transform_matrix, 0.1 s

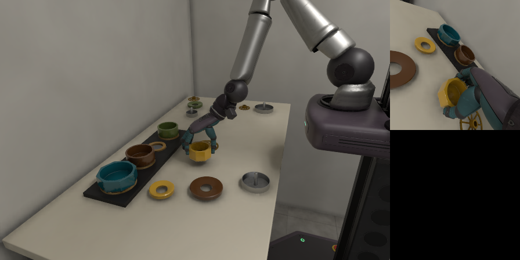R 480 127 53, 4 1 -100, 92 39 4, 71, tips 16 5 125, 21 91 125, 4 91 125, -13 86 122, -27 84 111. Base. Camera 191 835 490, 36 -83 -42, -93 -38 -5
matrix: -0.390 0.920 0.037 0.480 0.921 0.390 0.014 0.127 -0.001 0.039 -0.999 0.053; gripper: 0.071; thumb: 0.016 0.005 0.125; index: 0.021 0.091 0.125; middle: 0.004 0.091 0.125; ring: -0.013 0.086 0.122; little: -0.027 0.084 0.111
base: 0.000 0.000 0.000

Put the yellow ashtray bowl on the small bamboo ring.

matrix: -0.390 0.920 0.036 0.479 0.921 0.390 0.014 0.128 -0.001 0.038 -0.999 0.059; gripper: 0.056; thumb: 0.016 0.028 0.122; index: 0.021 0.077 0.125; middle: 0.004 0.084 0.124; ring: -0.013 0.084 0.122; little: -0.028 0.087 0.110
